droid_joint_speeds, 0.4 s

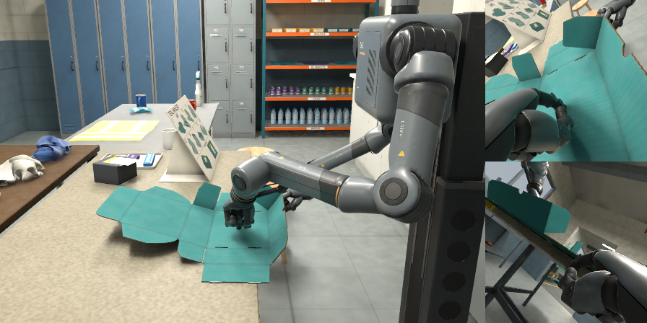R joints -29 16 12 80 126 -62 -123, 323 -282 708, 59 41 -70, 58 40 71, 0, tips 35 77 95, 30 110 121, 6 40 64, -13 37 59. L joints 7 30 -41 108 41 -61 -25, 440 61 795, -2 4 -100, -38 92 5, 0, tips 35 -77 95, 30 -110 121, 6 -40 64, -13 -38 59. Torso joints 733. Base. Camera 408 1140 1325, 3 -96 -29, -100 -3 0

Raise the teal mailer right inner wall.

[0.17, 0.18, -0.12, 0.17, -0.14, 0.01, 0.33, 1.00, 0.000, 0.000, 0.000, 0.000, 0.000, 0.000, 0.000, 0.000, 0.000, 0.000, 0.000, 0.000, 0.00, 0.00, 0.00, 0.01, 0.00, 0.00, 0.00, 1.00, 0.000, 0.000, 0.000, 0.000, 0.000, 0.000, 0.000, 0.000, 0.000, 0.000, 0.000, 0.000, 0.000, 0.000, 0.000, 0.000]
